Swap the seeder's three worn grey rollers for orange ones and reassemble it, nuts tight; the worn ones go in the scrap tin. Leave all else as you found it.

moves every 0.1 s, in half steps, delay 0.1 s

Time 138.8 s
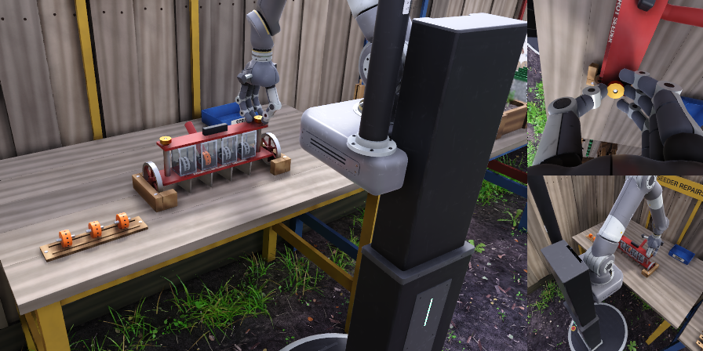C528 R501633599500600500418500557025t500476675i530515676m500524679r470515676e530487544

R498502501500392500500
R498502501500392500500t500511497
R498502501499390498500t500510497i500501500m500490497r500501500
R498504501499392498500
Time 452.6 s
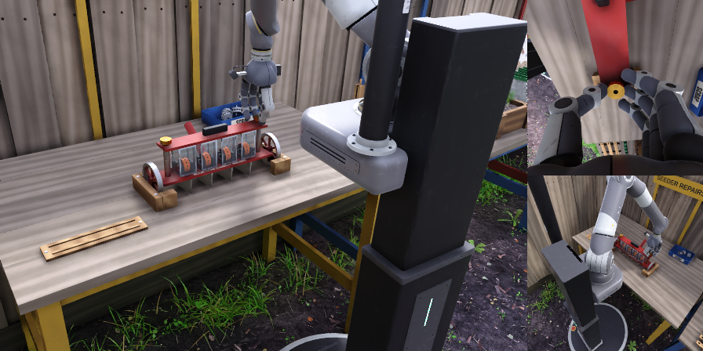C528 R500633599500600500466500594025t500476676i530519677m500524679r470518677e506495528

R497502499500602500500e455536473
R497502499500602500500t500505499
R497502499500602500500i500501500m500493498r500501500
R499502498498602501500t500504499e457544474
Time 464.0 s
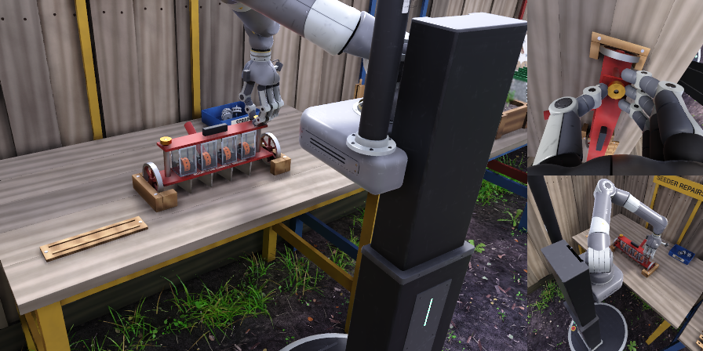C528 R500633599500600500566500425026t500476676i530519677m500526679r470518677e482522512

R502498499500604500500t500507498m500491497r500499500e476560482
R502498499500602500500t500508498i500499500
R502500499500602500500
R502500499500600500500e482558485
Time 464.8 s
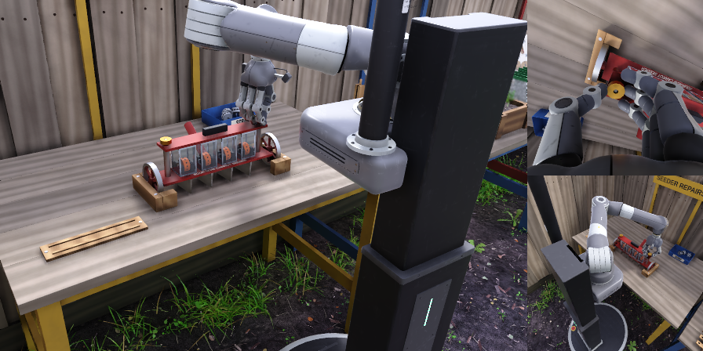C528 R501634599501600500439501420026t500476676i530518677m500525679r470518677e473547506

Rt500505498i500501500r500501500
Rt500506498
Rt500505498m500495498
Rt500502500m500498500
Rt500499500m500501500
Rt500498500i500502500m500502500r500502500
Rt500497500i500504500m500504500r500504500
Rt500496500i500505500m500505500r500505500
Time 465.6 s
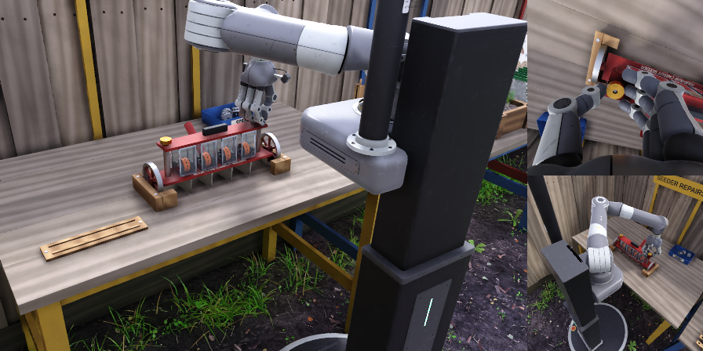C528 R500633599500600500438500422030t500473676i530520677m500526679r470520677e473548505

Rt500493499i500508500m500505499r500509500
Rt500495499i500507501m500503499r500508501
hold
Rt500499500i500503501m500499500
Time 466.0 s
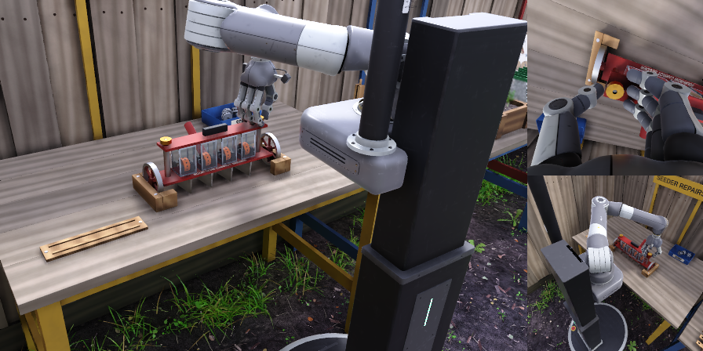C528 R500634599500600500438500422040t500468676i530528678m500531678r470528678e473548505

R500498500500496500500m500499500
R500498500500474500500i500501500r500501500
R500500500500448500500
R499500498500422500500
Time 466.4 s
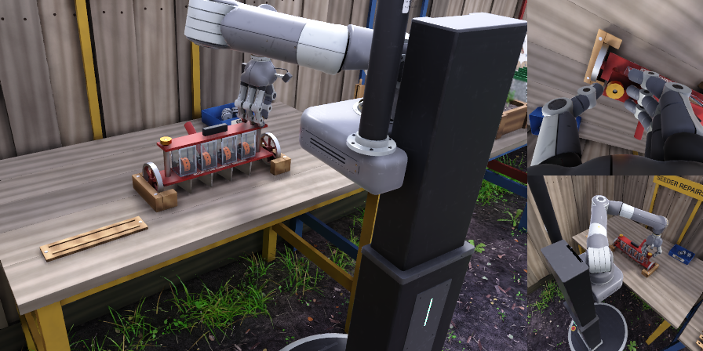C528 R500633599500600500449500414040t500467676i530530678m500530678r470530678e473547506

R499500498500404500500
R501500497500398500500
R502500499500398500500e517450513
R501500502500396500500
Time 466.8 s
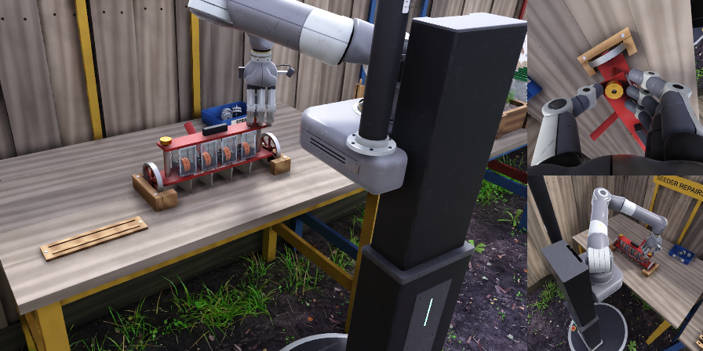C528 R500634599500600500519500402040t500467676i530530678m500530678r470530678e476535507

R501500502500396500500
R500498500500396500500
R500498500500398500500
R500500500500398500500
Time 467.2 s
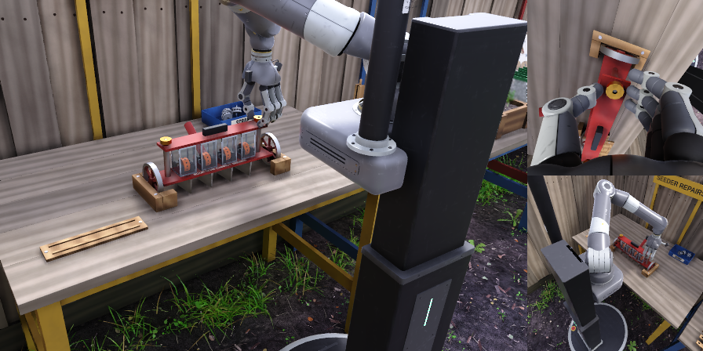C528 R500634599500600500583500445040t500467676i530530678m500530678r470530678e481523511

R500500500500396500500e530452520
R500498500500396500500
R502498499500398500500
R500500500500398500500
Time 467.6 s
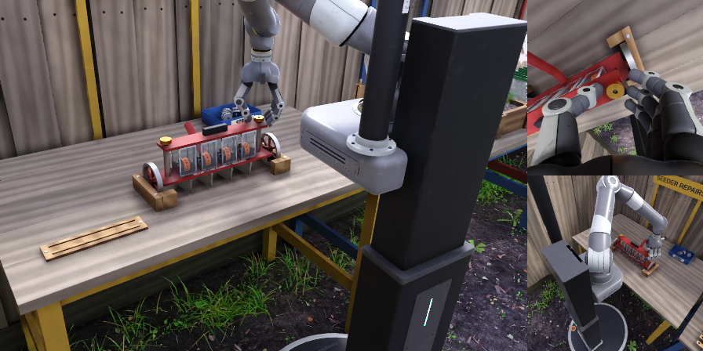C528 R500634599500600500598500520040t500467676i530530678m500530678r470530678e488512516

R500500500500398500500e537460525
R500500500500396500500
R500500500500396500500
R500500500500398500500
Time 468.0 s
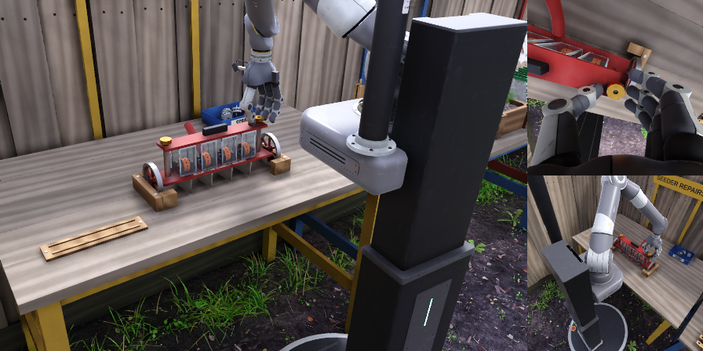C528 R500634599500600500554500584040t500467676i530530678m500530678r470530678e497502522

R500498500500398500500e538472527
R500498500500398500500
R500500500498398501500
R502500499498398501500
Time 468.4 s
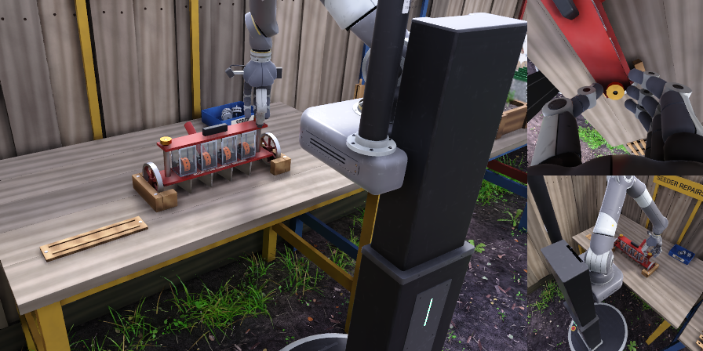C528 R500634599500600500479500598040t500467676i530530678m500530678r470530678e506495528

R501500502500398500500e536482523
R500500500500396500500
R499500498500396500500
R500498500500398500500
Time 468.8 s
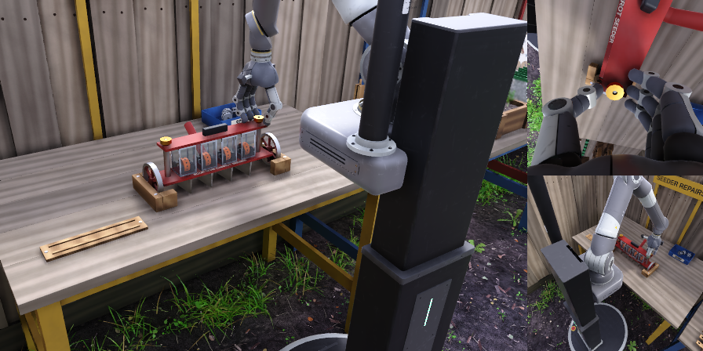C528 R500634599500600500416500554040t500467676i530530678m500530678r470530678e515491534

R502500499500398500500e531490522
R500500500500398500500
R500500500500398500500
R501500502500398500500
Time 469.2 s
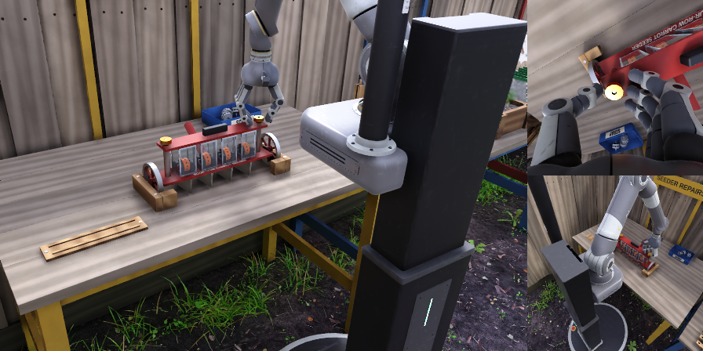C528 R500634599500600500402500478040t500467676i530530678m500530678r470530678e522489539

R502500499500398500500
R500498500500396500500e529496518
R500500500500396500500
R500500500500398500500
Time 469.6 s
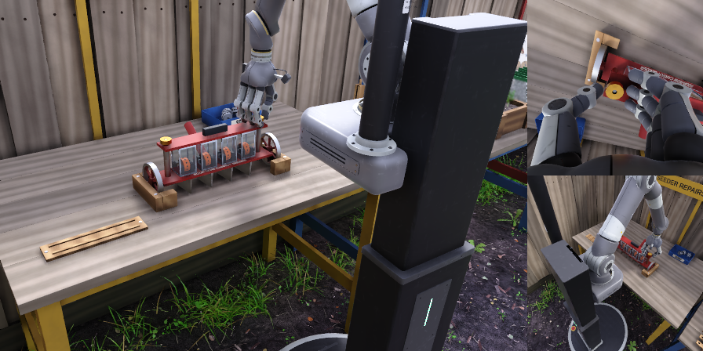C528 R500634599500600500447500415040t500467676i530530678m500530678r470530678e530487544

R501500502500400500500
R501500502500416500500
R500500500500436500500e535504526
R498500501500464500500
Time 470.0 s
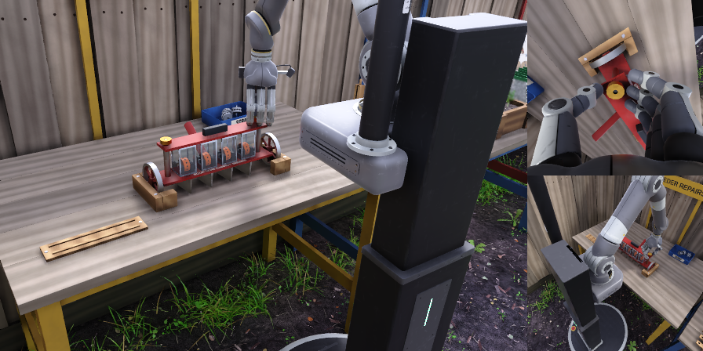C528 R500634599500600500513500401040t500467676i530530678m500530678r470530678e536487549

R501500502498488501500
hold
hold
Rt500504500i500496500m500496500r500496500
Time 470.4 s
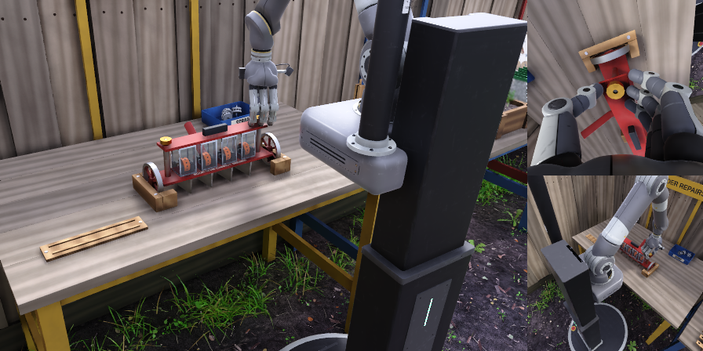C528 R500634599500600500524500403040t500467676i530530678m500530678r470530678e540488551

Rt500510500i500495500m500495500r500490500
Rt500505500i500495500m500495500r500495500
Rt500505500i500495500m500495500r500495500
Rt500504500i500495500m500495500r500497500
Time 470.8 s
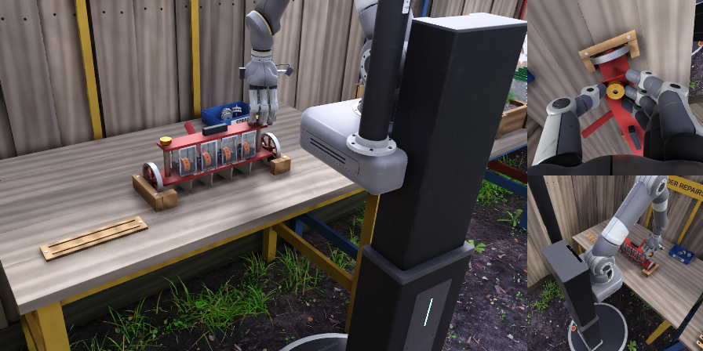C528 R500634599500600500524500403029t500473676i530525678m500526678r470524678e540488551

Rt500506498i500498499m500497499r500497499
Rt500516494i500494497m500492497r500493497
Rt500524489i500489496m500487495r500489496
R500500500500504500500t500521491i500492497r500491497
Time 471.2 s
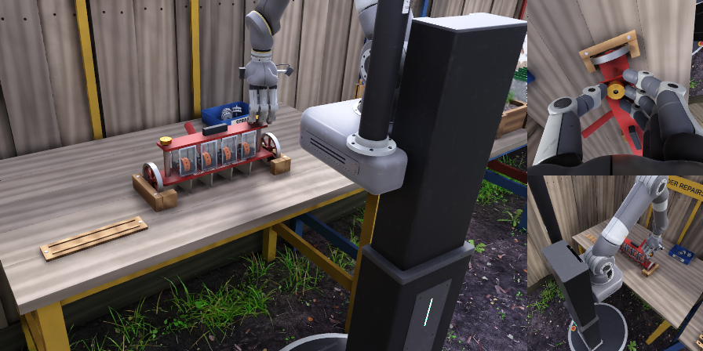C528 R500634599500600500524500403025t500477675i530519676m500525678r470518676e540488551

R501498497500526500500t500519493i500495499m500485496
R502498495500554500500t500516494r500498500
R502498495502578499500t500514495i500500501m500487497r500501501
R501498497502596499500t500511496i500502501m500488497r500502501
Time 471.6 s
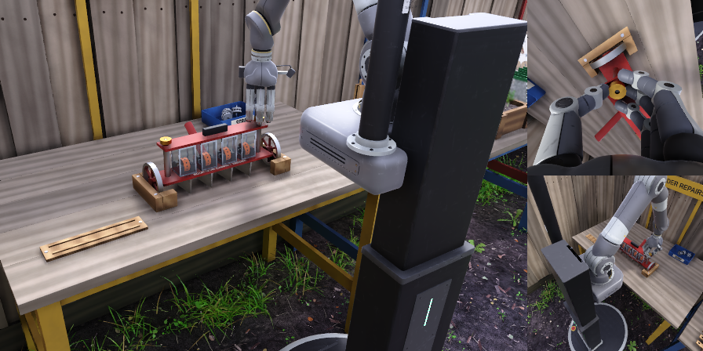C528 R501634600500600500496500400024t500479675i530513675m500526678r470511674e539488551

R500498496500604500500t500509497i500503501m500489497r500503501
R500498496500606500500t500507498i500504502m500490498r500504502
R500500496500606500500t500506498i500504501m500491498e464500472
R498500497500604500500t500505498i500503501r500503501
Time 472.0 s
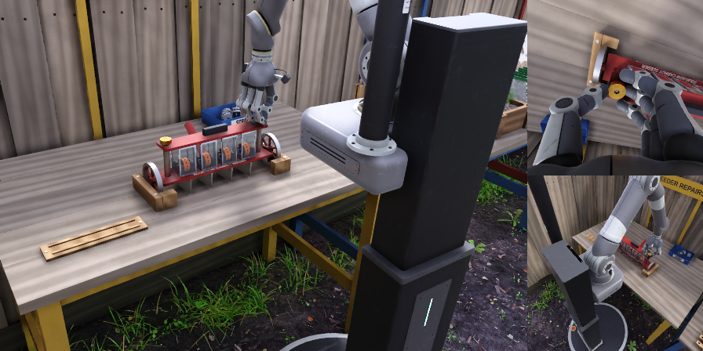C528 R501634599500600500427500432025t500478675i530516676m500526679r470515676e533487547

R498500497500604500500t500504498i500502500m500493498
R498500497500604500500i500502500m500493498r500502500
R498500497500604500500t500506498m500493498
R496498498500604500500t500509497i500499500m500491498r500499500
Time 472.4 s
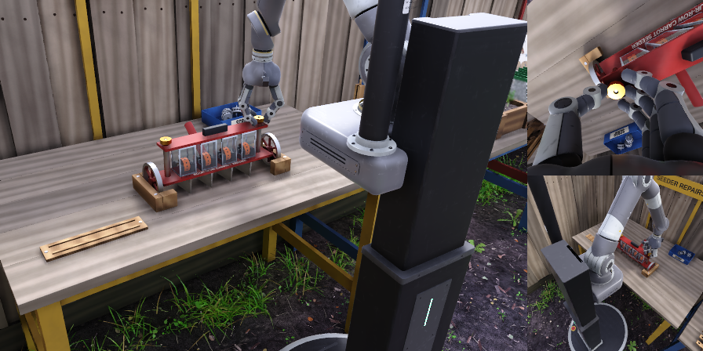C528 R501634599499600500400499503025t500476676i530519677m500525678r470517677e526488542

R497498499499604498500t500511496i500497499m500490497r500498499e458510471
R497500499500604500500t500512496r500497499
R496500498500604500500
R497498499500604500500i500499500r500499500
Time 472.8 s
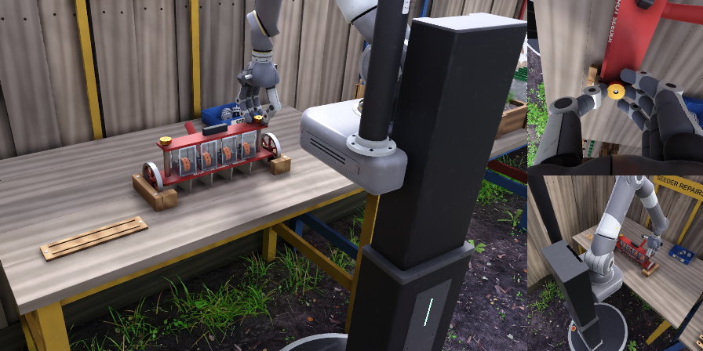C528 R501634598500600500432500574025t500477675i530517676m500525678r470515676e518490536

R496500500500604500500t500510496e455518470
R496500500500604500500t500510497i500500501
R496498500500604500500t500509497m500492497r500501500
R497500502500602500500t500508498i500501501m500492498
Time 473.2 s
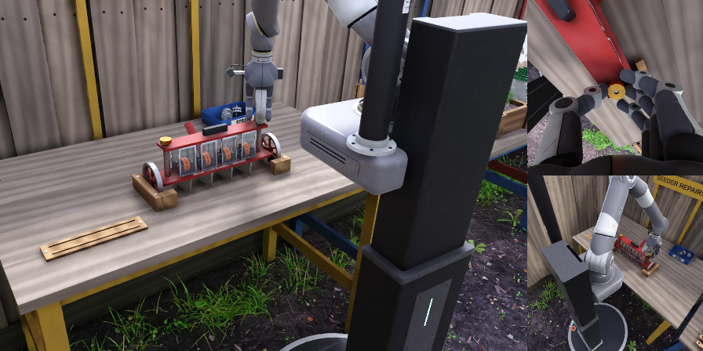C528 R501634598500600500505500600025t500477675i530517676m500525678r470515676e509493530

R497500502500602500500t500507498i500501500m500491498r500501501
R497498502500604500500i500501500m500492498r500501501e453536469
R498498504500604500500t500503499i500503500m500493498r500503501
R498500504500604500500
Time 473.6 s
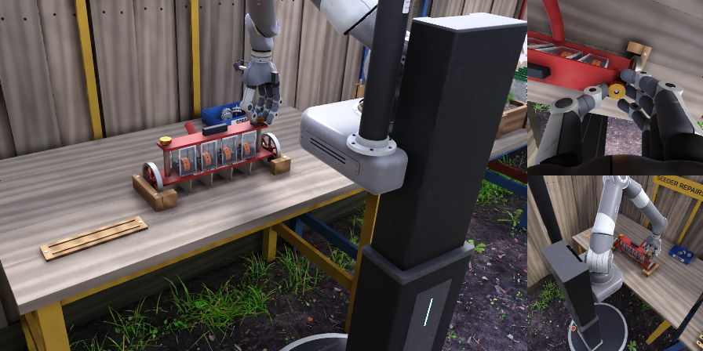C528 R500634598500600500574500567025t500477676i530518677m500526679r470516677e500499524

R499500503500604500500m500494498
R499500503500604500500t500504498m500491497r500500501
R499500503500604500500t500506498i500499500r500499500e459550473
R501500502500602500500t500508497m500490497r500498499
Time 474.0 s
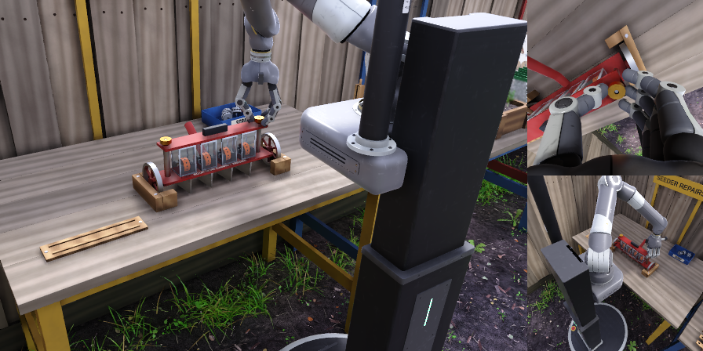C528 R500634599500600500600500494026t500477676i530520677m500526679r470518678e491508518

R501500502500602500500i500498500r500498499
R500500500500604500500m500489497
R500500500500604500500
R502500499500602500500t500507498i500499500
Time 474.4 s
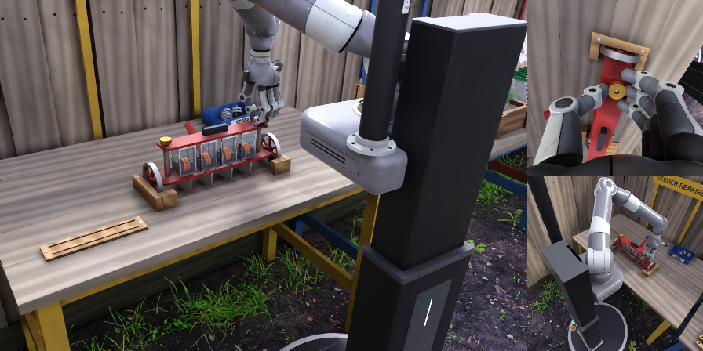C528 R500634599500600500566500425025t500478675i530518677m500526678r470516677e483519513

R502500499498602501500m500491498e473556481
R500500500500604500500m500490497
R500500500500604500500
R499500498501600502500t500506498i500501500m500492498
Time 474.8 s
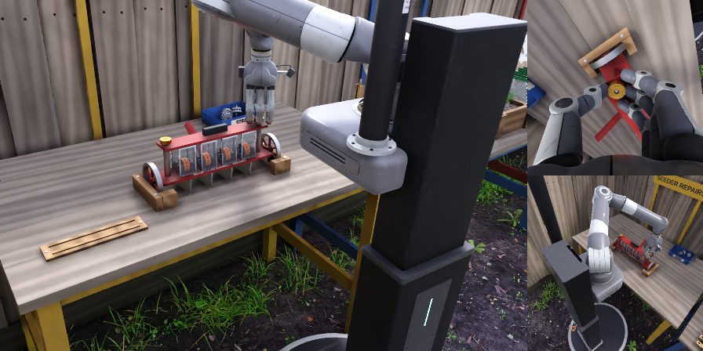C528 R501634599501600500493500400025t500477676i530518677m500526678r470516677e477532509

R499500498501586502500t500505498r500501500
R499500498500566500500
R500500500500538500500m500492498
Rt500507498m500492498
